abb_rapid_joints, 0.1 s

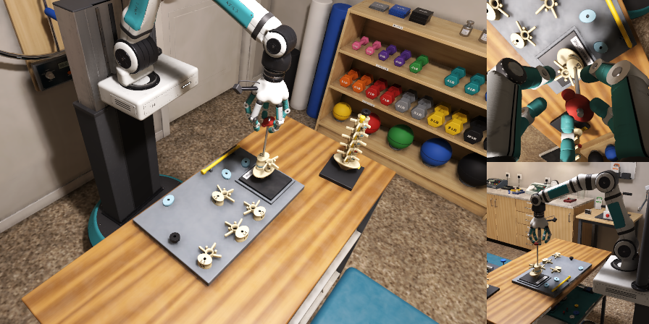R joints -2 16 99 -2 66 -81, 575 6 286, -2 -4 -100, 12 99 -4, 57, tips 0 -36 146, 34 -11 147, 22 30 146, -22 30 147, -34 -11 147. Torso joints 675. Base. Camera 943 -790 921, -35 65 -68, 84 54 8
MoveAbsJ [-1.7,15.8,98.8,-2.5,66.3,-80.5], vmax, fine, tool0;
g_MoveTo 57.3;
Set_thumb [0.0,-36.4,146.3];
Set_index [34.4,-11.0,146.6];
Set_middle [21.5,29.8,146.1];
Set_ring [-21.9,29.7,147.1];
Set_little [-34.1,-10.9,146.5];
Set_torso [674.8];
Set_base [0.0,0.0,0.0];

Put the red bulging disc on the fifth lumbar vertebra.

MoveAbsJ [-1.0,15.9,99.8,-1.1,64.7,-81.8], vmax, fine, tool0;
g_MoveTo 41.9;
Set_thumb [0.0,-36.6,146.4];
Set_index [34.7,-11.1,146.7];
Set_middle [11.5,27.8,145.1];
Set_ring [-12.6,28.2,145.3];
Set_little [-34.7,-11.2,146.6];
Set_base [-0.2,-0.2,0.0];
